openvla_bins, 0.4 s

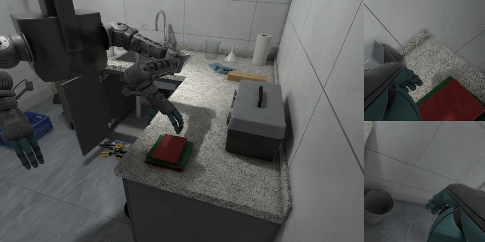R -449 90 662, -2 83 56, 67 43 -60, 96, tips 15 -12 123, 21 106 124, 4 107 126, -13 107 122. L -73 24 851, -2 83 55, -93 -23 30, 96, tips 15 19 120, 21 -112 121, 4 -112 122, -13 -113 118. Base. Camera 632, 3 -82 -57

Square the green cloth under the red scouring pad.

128 128 128 128 128 128 254 128 128 128 128 128 128 128 128 128 128 128 128 77 91 135 127 162 150 255 128 128 128 128 128 128 128 128 128 128 128 128 128 128 128
